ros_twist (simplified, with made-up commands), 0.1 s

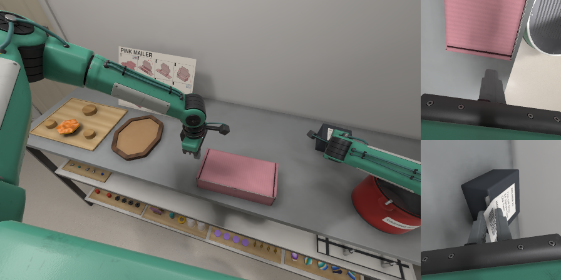R 755 -363 887, 71 -29 -64, 63 -13 76, 16. L 535 150 952, 1 0 -100, -100 8 -1, 0. Base. Head 12 49. Camera 132 16 1523, 64 14 -76, 21 -98 0

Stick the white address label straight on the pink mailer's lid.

right_twist: {linear: {x: 0.012, y: -0.001, z: 0.027}, angular: {x: 0.00, y: 0.00, z: 0.00}}
right_gripper: {position: 0.001}
left_twist: {linear: {x: 0.000, y: 0.000, z: 0.000}, angular: {x: 0.00, y: 0.00, z: 0.00}}
left_gripper: {position: 0.000}
cmd_vel: {linear: {x: 0.000, y: 0.000}, angular: {z: 0.00}}
head: {pan: 0.00, tilt: 0.00}
